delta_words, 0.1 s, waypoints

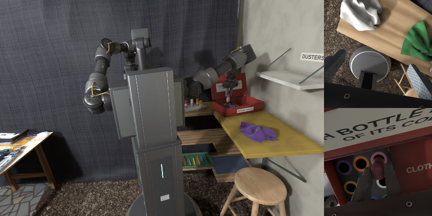R 507 429 1306, -3 99 13, 97 0 22, 21. L -251 254 1335, 0 100 0, 97 0 25, 110. Base. Camera 548, -3 36 93, 100 8 0

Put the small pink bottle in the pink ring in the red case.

R down 14 away 1 tipaway 0 close 10 L left 1 B500500500
